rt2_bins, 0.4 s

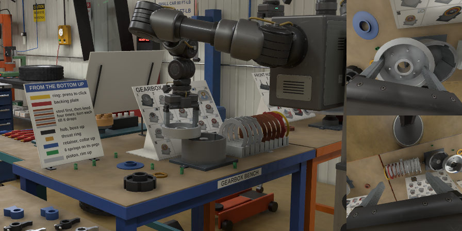R 356 -150 1272, 0 0 -100, 0 100 0, 110. L 471 212 954, 0 0 -100, -32 -95 0, 99. Camera -720 1420 1268, 71 -69 -16, -70 -71 0

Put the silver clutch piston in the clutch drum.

0 128 128 128 128 128 128 0 112 83 129 128 128 101 0
